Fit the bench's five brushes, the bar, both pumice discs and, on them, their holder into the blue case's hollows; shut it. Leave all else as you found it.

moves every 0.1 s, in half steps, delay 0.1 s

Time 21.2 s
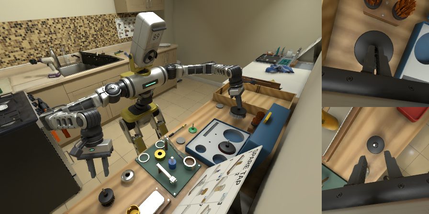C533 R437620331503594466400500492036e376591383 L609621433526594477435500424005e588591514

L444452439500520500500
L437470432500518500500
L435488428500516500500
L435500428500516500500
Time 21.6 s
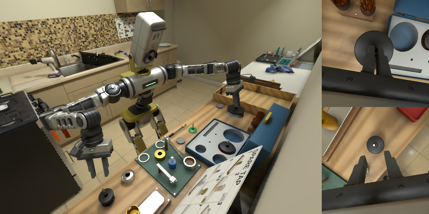C533 R437620331503594466400500492036e376591383 L596614418522594475425500434005e587588500

L439512433498516499500e490498438
L446518440498514499500e490500450
L461522457499512502500e493508464
L476524475499508502500e494508484
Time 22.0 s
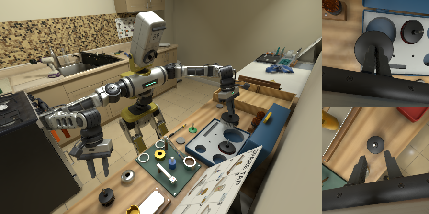C533 R437620331503594466400500492036e376590384 L585618406520594472418500442005e585589488

L491514489e499506494
Le499504497
hold
hold
L508508488
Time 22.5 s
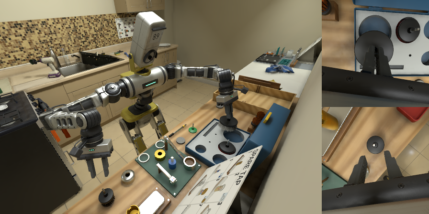C533 R437620331503594466400500492036e376591384 L583620404519594471418499443005e585590488

L519516474
L528524461
L530530458
L520534470
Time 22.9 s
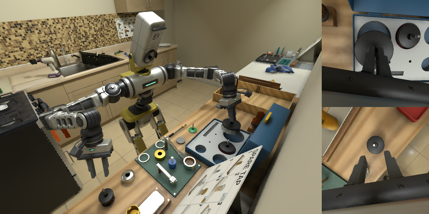C533 R437620331503594466400500492036e376591384 L588624398519594472418499443005e583592482

L508534488
L501532498
L500530500
L499530502
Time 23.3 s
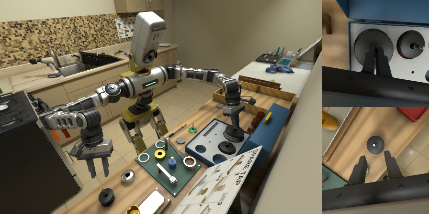C533 R437620331503594466400500492036e376591383 L590630395519594471418500443005e583594481

L499528502
L500518500
hold
hold
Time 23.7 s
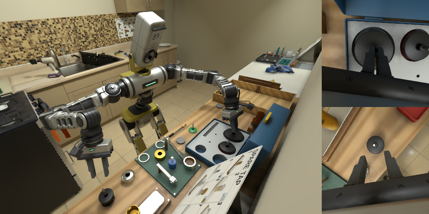C533 R437620331503594466400500492036e376591384 L590636395519594472418500443005e583597482

L500500500500500500519
hold
hold
hold
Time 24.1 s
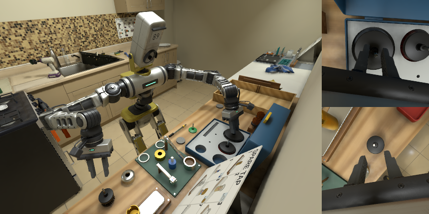C533 R437620331503594466400500492036e376591384 L590636395519594472418500443024e583597482

R501510496 L500492500
R502530487 L500478500
R503550478 L499458502e501476498
R504566472 L498438503e501466498
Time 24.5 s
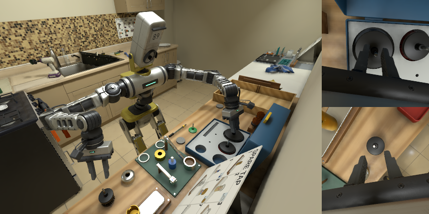C533 R437625329502594466400500492036e376591383 L590633395519594472418500443024e583594482

R503564473 L497426505e499462497
R503548481 L496426507
R499528490 L494438508
L496456507
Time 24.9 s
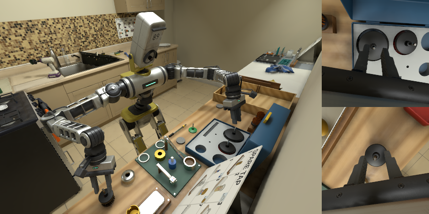C533 R438636324503594466400500492036e377594383 L589619396519594471418500443024e583588481

R500502500 L498474503
hold
hold
R500500500500500500464
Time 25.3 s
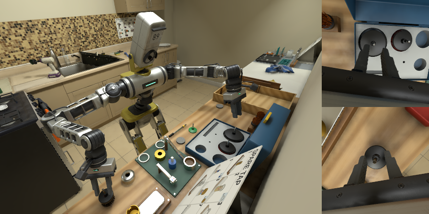C533 R438638324503594466400500492036e377594383 L588612397519594472418500443024e583586481

hold
hold
hold
hold
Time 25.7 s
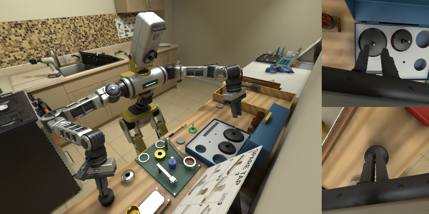C533 R438638324503594466400500492005e377594383 L588613397519594472418500443024e583586481

hold
R502480501500498500500
R506456502500496500500
R514432504500490500500
R523416508500484500500
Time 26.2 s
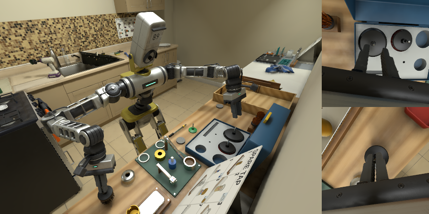C533 R439629324504594466401500488005e378594381 L588613397519594472418500443024e583586481

R537410513500480500500
R549412516500478500500
R561422521500478500500
R572432526500478500500e568486459
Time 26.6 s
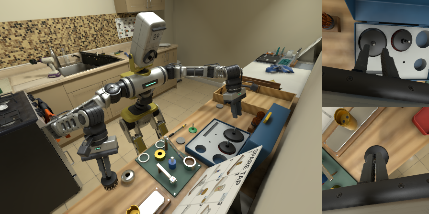C533 R450610328510594467404500473005e389596373 L588613397519594472418500443024e583586481

R584448529500478500500e561472466
R593464533500478500500e558466471
R597482535500478500500e556464477 Le500496500
R598492536500480500500e554462483
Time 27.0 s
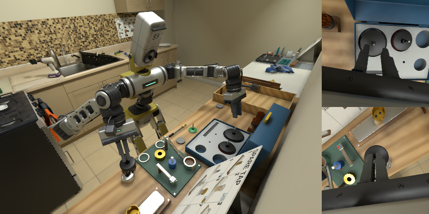C533 R469602335514594469410500457005e403589367 L588613397519594472418500443024e583585481

R599498535498482499500e555462486
R599500535499482497500e564472487
R598500536501480498500e570478489 L500498500
R598500536500480500500e572476492
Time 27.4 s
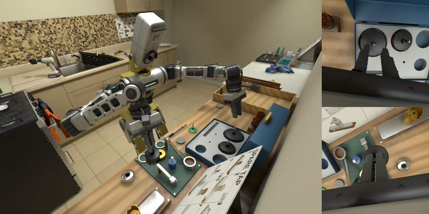C533 R491601343519594472417500444005e417582364 L588612397519594472418500443024e583585481

R598498536500482500500
R598500536501482498500
R598502536499482497500
R598504536498482499500
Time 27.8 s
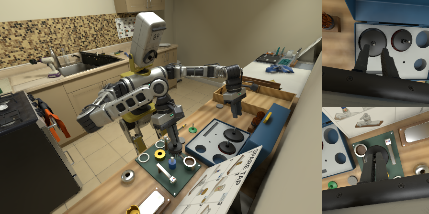C533 R513602351523594475425500433005e435579364 L588613397519594472418500443024e583585481

R598508536500480500500
R597514535500480500500
R592528535498480499500
R588540534498478499500
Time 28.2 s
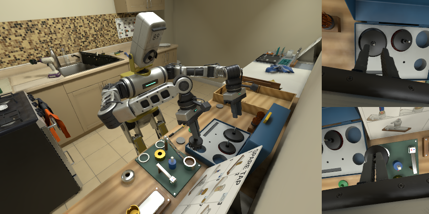C533 R532604358525594478435500424005e449578367 L588613397519594472418500443024e583585481

R577554529501478498500
R562562522501482498500
R542554513498486499500
R523538508498492499500
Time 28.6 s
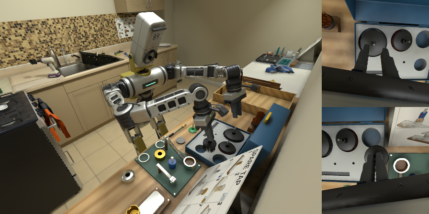C533 R548617364529594482448500415005e463584372 L588613397519594472418500443024e583585481

R509520504501496498500
hold
R498500499500500500500
hold
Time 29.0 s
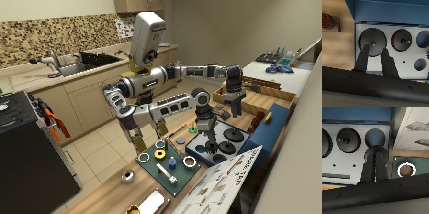C533 R550620364530594483449500414005e463585372 L588613397519594472418500443024e583585481

hold
hold
R514506493
R530514484
R542524477
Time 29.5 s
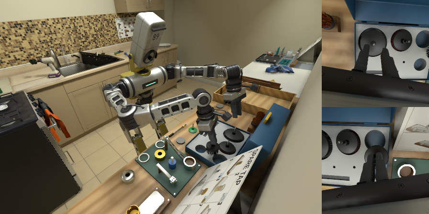C533 R552621363529594483449500414005e464585372 L588612397519594472418500443024e583585481

R546530473
R534534482
R514536493
R501534498
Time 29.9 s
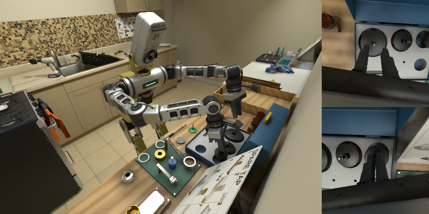C533 R560628359529594483449500414005e473588378 L588613397519594472418500443024e583585481

R498530499
R498530499
R500530500
R500518500
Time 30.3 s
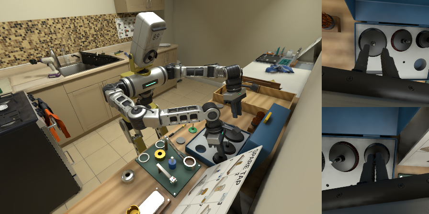C533 R559634358529594482449500414005e472591377 L588613397519594472418500443024e583585481

hold
hold
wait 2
R500500500500500500520
hold
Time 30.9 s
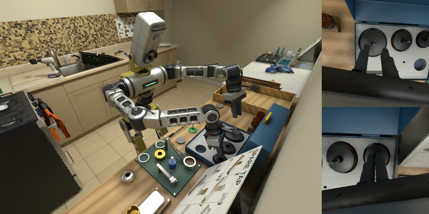C533 R559636358530594483449500414009e472592377 L588613397519594472418500443024e583585481

hold
hold
R500498500 L502500501500500500504
R500482500 L509500504500494500500
R499460502 L521498509500486500506
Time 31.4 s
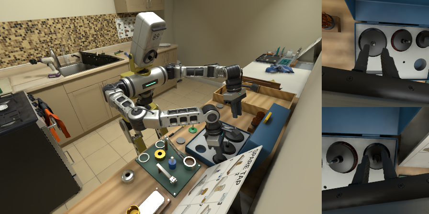C533 R559635358529594483449500414025e472591377 L589613397519594472418500443028e583585481

R494436501500502500500 L532496514500476500500
R487420501500504500500 L541496518500470500507
R474412500500508500500 L544496520500468500500
R460412500500510500500 L544498520500466500506
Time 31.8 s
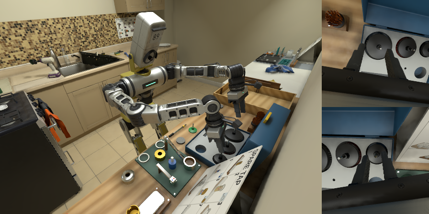C533 R558623359529594482448500415025e472585377 L595612400523594475428499431042e583585482

R442422497500512500500 L544498520501466498500
R428436500502512501528 L543498519501466498506
R415456499502512501500 L543500519500466500500
R406474500500510500528 L542502520500468500505
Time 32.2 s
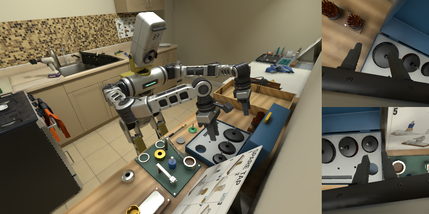C533 R546606359528594480441500419036e462577372 L605611404529594482448500414054e583584482

R402490500500510500500 L540506519500468500500
R399498500502510501504 L537510517500466500500
R403506501501508503500 L532518514501466498500
R413510500501508503500 L524524511501470498500e498500496
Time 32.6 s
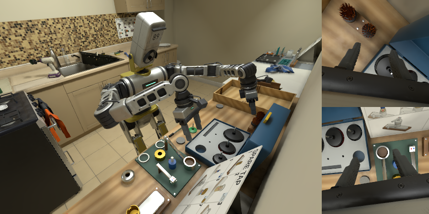C533 R522602359526594477434500425068e439578364 L615613409533594491475500403059e582584481

R435514500502506501500e446522491 L516524508500478500500
R460516500502504501500e463520495 L510518507500484500500
R481512500 L505512503500492500500
R494504501 L502504501
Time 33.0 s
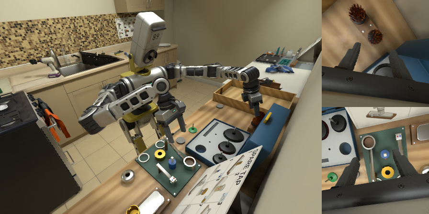C533 R510604359525594476431500427068e431581363 L617617411534594497489500401059e582585480

hold
hold
L507516497
L512534496
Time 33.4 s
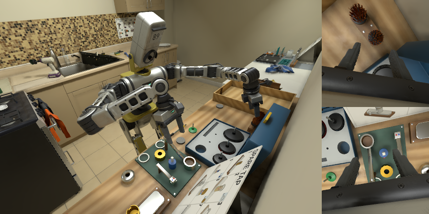C533 R510605359525594476431500428068e430581363 L618618411534594497490500400059e582585480

L517550497
L521558497
L521556497
L518550498
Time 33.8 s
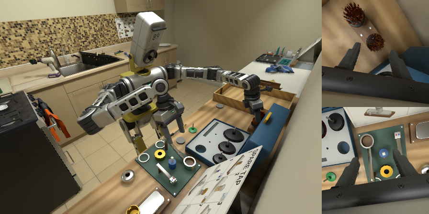C533 R510605359525594476431500428068e430581363 L622630410534594497490500400059e582591479

L514542500
L512532501
L507518500
hold
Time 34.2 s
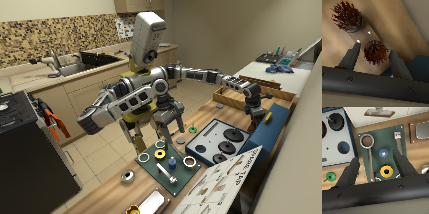C533 R510605359525594476431500428068e430581363 L625637410534594497490500400059e582594479

hold
L500500500500500500460
L500500500500498500460
L500500500500500500460
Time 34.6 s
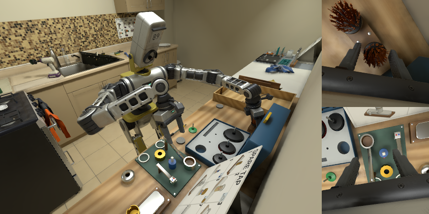C533 R510605359525594476431500427068e430581363 L625638410534594497491500400046e582594479

L500500500500500500490
L500500500500500500490
L500500500500500500490
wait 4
L500478500
L497456501500502500500
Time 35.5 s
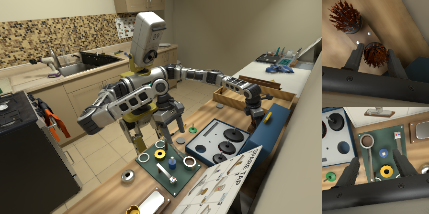C533 R510605359525594476431500428068e430581363 L625638410534594497490500400046e582594479

L484438499500512500500
L468434498500524500500e507470519
L445446500500530500500e511478531
L424468503500534500500e512492539
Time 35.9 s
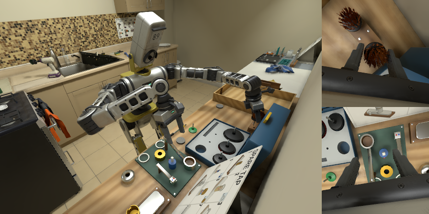C533 R510605359525594476431500427068e430581363 L620624409534594492478500402046e584588483

L412486506502536501500
L404492508502536501500
L401498504502536501500
L401500497501536503500
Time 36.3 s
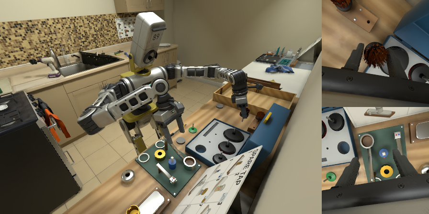C533 R510605359525594476431500427068e430581363 L600621411531594484453500412046e586589489

L405502485501536503500
L408502473500536500500
L413502457500536500500
L419502444501536503500e484496448
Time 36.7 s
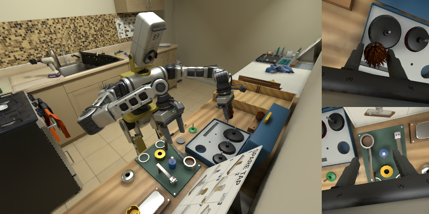C533 R510605359525594476431500428068e430581363 L580621407525594476431500428046e584590485

L426504434501536503500e479496441
L430508432500536500500e475500440
L435522438498536499500e477506451
L443530448498534499500
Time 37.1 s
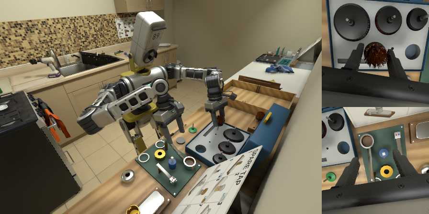C533 R510605359525594476431500428068e430581363 L565622394518594472415500447046e580590475

L457534467499526502500
L472532484499518502500
R500500500 L487520494500510500500
hold
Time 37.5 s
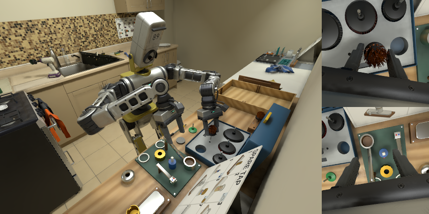C533 R510605359525594476431500428068e430581363 L556629386512594468406500465046e577593469

hold
hold
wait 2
L501504498
L502510497
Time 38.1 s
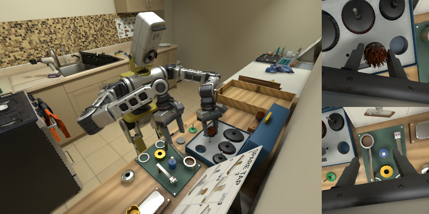C533 R510605359525594476431500428068e430581363 L555630386511594468406500466046e577593469

L501512498
L500510500
L500510500
L500510500
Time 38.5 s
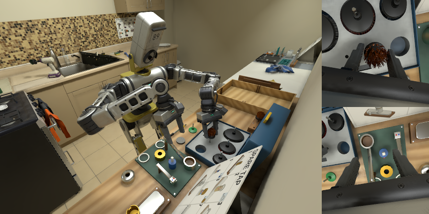C533 R510605359525594476431500428068e430581363 L555633386511594468406500466046e577595469

hold
L500502500
hold
hold
L500510500
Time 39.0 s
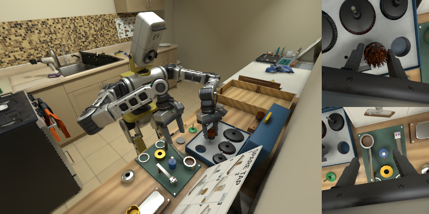C533 R510605359525594476431500428068e430581363 L555634386511594468406500466046e577595469

L500520500
L500522500
L500520500
hold
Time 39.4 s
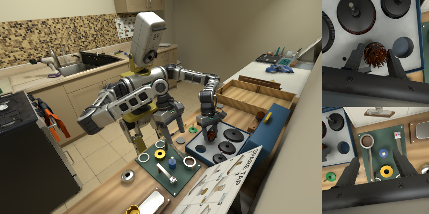C533 R510605359525594476431500428068e430581363 L555638386511594468406500466046e577597469

hold
L500500500
hold
L500500500500500500510
L500500500500500500507
hold
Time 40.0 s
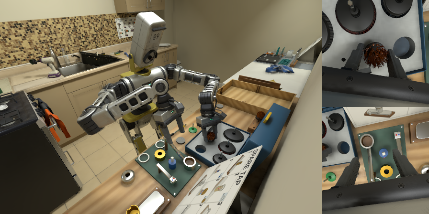C533 R510605359525594476431500428068e430581363 L555639386511594468406500466056e577598469

hold
L500496500
L501480503
L499458504
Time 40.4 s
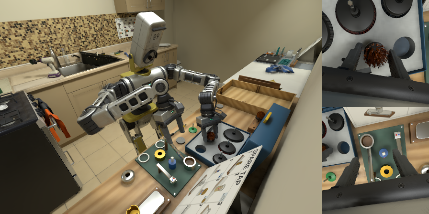C533 R510605359525594476431500428068e430581363 L555638386511594468406500466053e577597469

L506432509500496500500
L516416515500492500500
L544426527500484500500
L571444537500478500500e521468540
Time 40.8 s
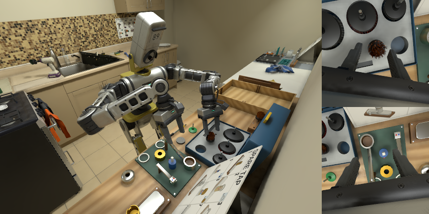C533 R509605359525594476431500428068e430581363 L558623389513594468407500462053e578590471

L588464544500476500500
L593480547500478500504
L595492548500480500500
L595498548500480500500
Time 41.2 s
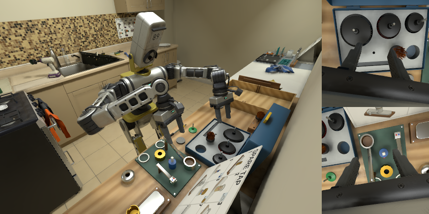C533 R510605359525594476431500427068e430581363 L575616397517594471414500449055e582587480

L595500548500480500500
L595500548501482498500
L597500550501482498500e510494540
L595500548500480500500e508492539
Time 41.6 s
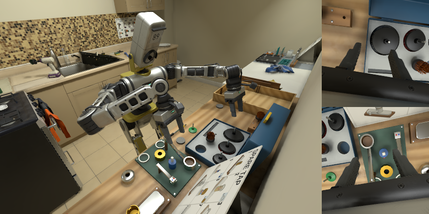C533 R510605359525594476431500427068e430581363 L596616408521594473423500437057e586588490

L595500548500480500500
L595502548500480500500
L592504546500482500500
L584506543501482498503
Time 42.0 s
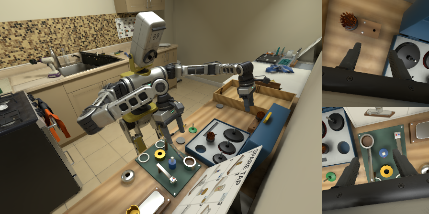C533 R510605359525594476431500428068e430581363 L620616420525594478434499425057e587587498

L563510535501486498500
L541510522499490497500
L519506510
L506502502500498500500
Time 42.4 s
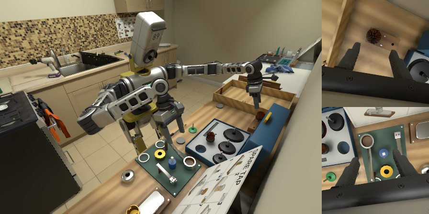C533 R510605359525594476431500428068e430581363 L631618426528594480441500419060e587588500

hold
L498500499
L500504500
L502518497
